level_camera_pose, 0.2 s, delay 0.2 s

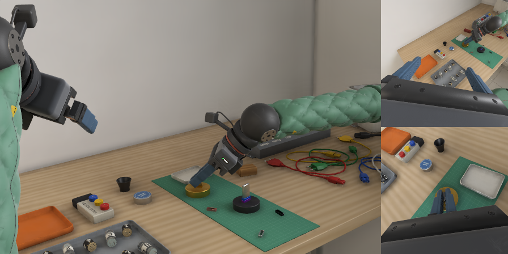R -10 432 998, -72 68 13, 18 0 98, 7. L -209 158 636, 4 53 85, 93 29 -22, 110. Camera 467, -2 29 96, 100 5 0
R497608500428568513518500598007 L448539409504553585593529478110

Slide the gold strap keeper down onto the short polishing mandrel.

R497608499428568513518500598026
